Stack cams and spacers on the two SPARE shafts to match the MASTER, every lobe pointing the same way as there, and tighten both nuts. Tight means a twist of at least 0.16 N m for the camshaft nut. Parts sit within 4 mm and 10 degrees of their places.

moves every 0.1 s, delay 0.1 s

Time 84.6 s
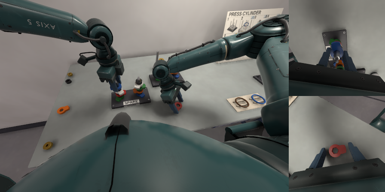C554 R541610307550582472451500413067e582533316 L467587319500600500515500599036e408504282 E489553

hold
L500500500
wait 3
R500500501500500500460 L500500500500500500514
R500500501500500500460 L500500500500500500512
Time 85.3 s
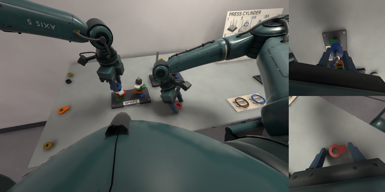C554 R541610307550582472451500413067e582533316 L467587319500600500515500599036e408504282 E489553

R500500500500500500460
R500500500500500500460
R500500500500500500490
R500500500500500500490
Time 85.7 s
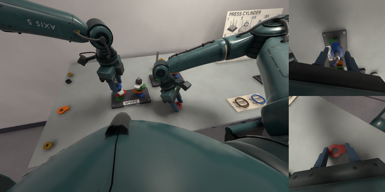C554 R541610307550582472451500413050e582533316 L467587319500600500515500599048e408504282 E489553

R500493499500504500490 L500494501500501500500
R499477499500513500500 L499480501500504500500
R497460499500523501500 L491469503500508500500
R494449500499531500500 L474470508500513500500
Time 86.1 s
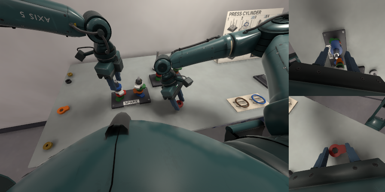C554 R540603307546582466440500420050e584531315 L466582320500600500519500598048e407503281 E489553

R487446503499537500500e514478488 L458481515500516500500
R473452508499541500500 L448500519500516501500
R460462513499543500500 L445515521500515501500
R451474517499543500500 L444521521500514501500
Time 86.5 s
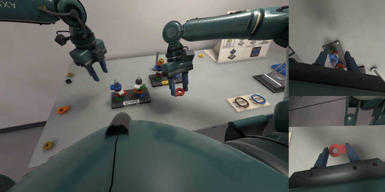C554 R532582310520582447406500465050e590523311 L448577326500600500541500591048e397504275 E489553

R446481520500542500500e484492506 L444521520500514500500
R444484521500541500500e484490505 L445520520501514500500
R443486521500542500500e485491504 L445520520501513501500
R445488522500542501500e488492503 L445520520500513501500
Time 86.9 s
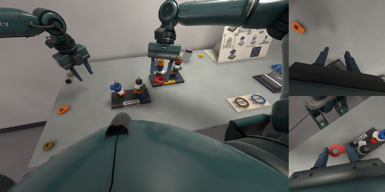C554 R509573318485582445404501526050e584519313 L424586335501600500559500581048e388514272 E489553

R450491520500539501500e490493502 L445520520500514501500
R462500515500532501500e495494500 L445520520501514501500
R476506510500523500500 L446521520501514501500
R489505505500512500500 L447520520500514501500
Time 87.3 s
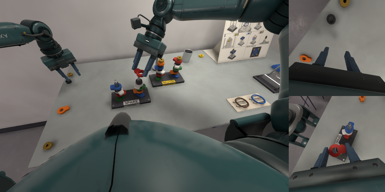C554 R490571325459582459430500571050e579516313 L400594344500600500574500567048e385522272 E489553

L453519518500513500500
L464518514501510500500
L477515509501507501500
L490507505
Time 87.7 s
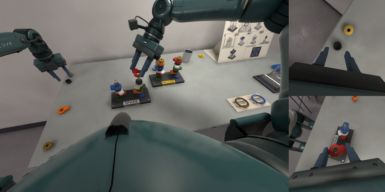C554 R488572326457582462434500576050e579515313 L382603350501600500584500554048e387532277 E489553

hold
L501500501
hold
R500504500 L502502501
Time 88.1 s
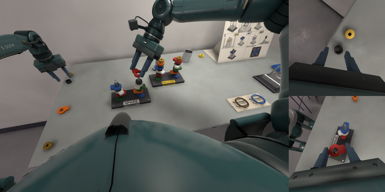C554 R488572326457582462434500575050e579515313 L380604351500600500585500552048e388534278 E489553

R501512500500499500500 L505506501
R501518500 L507510500
R500517500 L505512500
R500513500 L502511500
